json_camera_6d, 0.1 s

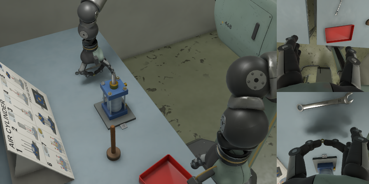R -189 -75 1387, 0 69 73, 88 -35 33, 4, tips 0 -12 129, 23 80 145, 0 9 131, -23 78 145. L 169 217 711, -3 69 72, -47 -65 60, 126, tips 0 76 145, 23 -74 147, 0 -74 147, -23 -74 147. Base. Camera 996, 4 -69 -72
{"right": {"position": [-0.189, -0.075, 1.387], "rotation": [-0.481, -0.638, 0.601, 0.877, -0.348, 0.332], "gripper": 0.004, "thumb": [0.000, -0.012, 0.129], "index": [0.023, 0.080, 0.145], "middle": [0.000, 0.009, 0.131], "ring": [-0.023, 0.078, 0.145]}, "left": {"position": [0.169, 0.217, 0.711], "rotation": [-0.880, 0.321, -0.350, -0.474, -0.646, 0.598], "gripper": 0.126, "thumb": [0.000, 0.076, 0.145], "index": [0.023, -0.074, 0.147], "middle": [0.000, -0.074, 0.147], "ring": [-0.023, -0.074, 0.147]}, "base": [0.000, 0.000, 0.000]}

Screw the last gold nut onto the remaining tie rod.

{"right": {"position": [-0.183, -0.079, 1.359], "rotation": [-0.481, -0.638, 0.601, 0.877, -0.348, 0.332], "gripper": 0.000, "thumb": [0.000, -0.006, 0.126], "index": [0.023, 0.079, 0.145], "middle": [0.000, 0.001, 0.126], "ring": [-0.023, 0.078, 0.145]}, "left": {"position": [0.169, 0.216, 0.711], "rotation": [-0.880, 0.321, -0.350, -0.474, -0.646, 0.598], "gripper": 0.126, "thumb": [0.000, 0.076, 0.145], "index": [0.023, -0.074, 0.147], "middle": [0.000, -0.074, 0.147], "ring": [-0.023, -0.074, 0.147]}, "base": [0.000, 0.000, 0.000]}
